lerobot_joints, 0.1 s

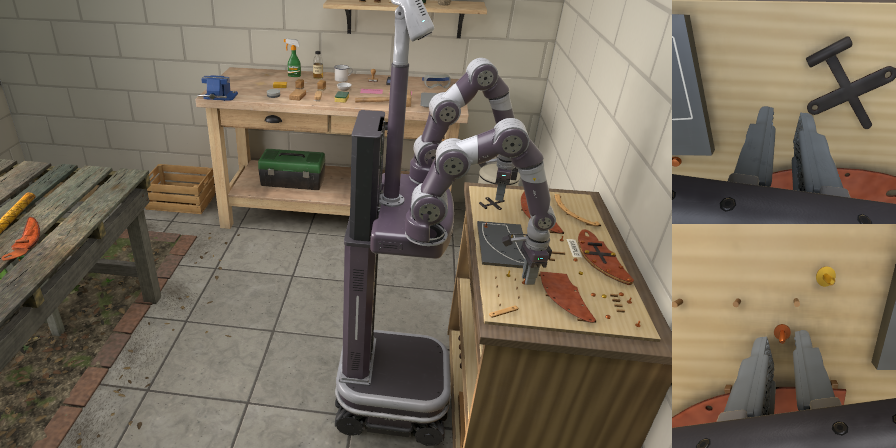R joints 0 19 32 107 0 21 -11, 392 -187 35, 0 0 -100, -18 98 0, 20. L joints 11 13 18 127 0 23 -21, 337 241 88, 0 0 -100, 17 98 0, 20. Torso joints 691. Base. Camera -7 -1654 1097, -12 84 -53, 99 15 1
{"right_j1.pos": -0.2, "right_j2.pos": 18.9, "right_j3.pos": 32.2, "right_j4.pos": 107.1, "right_j5.pos": 0.5, "right_j6.pos": 21.5, "right_j7.pos": -10.6, "right_grip.pos": 22, "left_j1.pos": 10.7, "left_j2.pos": 12.6, "left_j3.pos": 17.6, "left_j4.pos": 127.1, "left_j5.pos": 0.0, "left_j6.pos": 22.7, "left_j7.pos": -20.7, "left_grip.pos": 21, "t1.pos": 690.7, "forward.pos": 0.0, "left.pos": 0.0, "turn_left.pos": 0.0}

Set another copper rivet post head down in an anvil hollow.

{"right_j1.pos": -0.2, "right_j2.pos": 18.9, "right_j3.pos": 32.1, "right_j4.pos": 107.1, "right_j5.pos": 0.5, "right_j6.pos": 21.6, "right_j7.pos": -10.6, "right_grip.pos": 0, "left_j1.pos": 9.0, "left_j2.pos": 13.9, "left_j3.pos": 17.3, "left_j4.pos": 125.4, "left_j5.pos": -0.1, "left_j6.pos": 23.4, "left_j7.pos": -20.6, "left_grip.pos": 21, "t1.pos": 690.7, "forward.pos": 0.0, "left.pos": -0.1, "turn_left.pos": 0.0}
